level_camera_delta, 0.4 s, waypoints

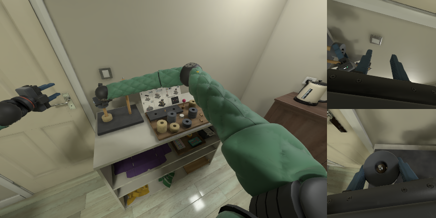R -450 426 688, -50 67 55, 74 0 68, 67. L -563 241 519, 6 0 100, 0 -100 0, 44. Base. Head -22 34. Camera 1461, 0 57 82, 100 -1 0

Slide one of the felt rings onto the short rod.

R500581500500500500490 L500500500 B500500500 E501500
